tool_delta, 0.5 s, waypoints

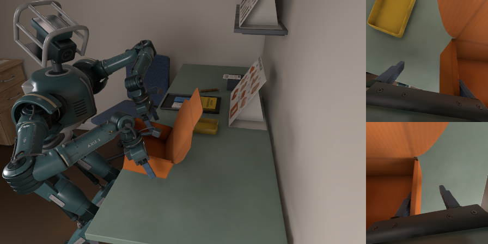R -114 622 754, 36 93 4, 26 -5 -97, 61. L -128 621 1064, 37 93 -2, -5 0 -100, 110. Base. Camera 1506, 0 50 87, 100 0 0

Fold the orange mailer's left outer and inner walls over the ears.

R503507545494530499498 L507498548502531501500 B500500500
